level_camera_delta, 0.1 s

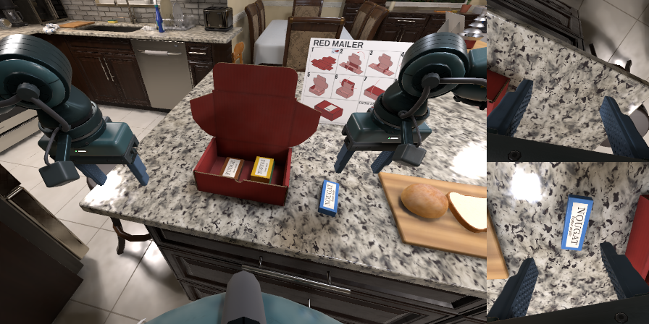R 234 289 308, 0 98 18, -100 0 1, 66. L -230 284 270, 0 98 18, -100 0 0, 71. Base. Head 0 42. Camera 1350, 0 67 74, 100 0 0

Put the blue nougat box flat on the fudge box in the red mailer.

R500500500 L500500500 B509531463
